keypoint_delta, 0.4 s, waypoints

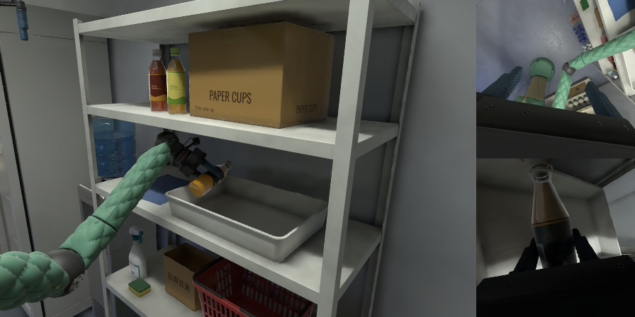R -81 356 1049, 79 61 0, 53 -69 -49, 54. L -628 -97 849, 0 100 0, 99 0 10, 110. Camera 486, 1 26 97, 100 -2 0

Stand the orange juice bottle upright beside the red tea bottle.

R344482443559431504515434505 L499500499
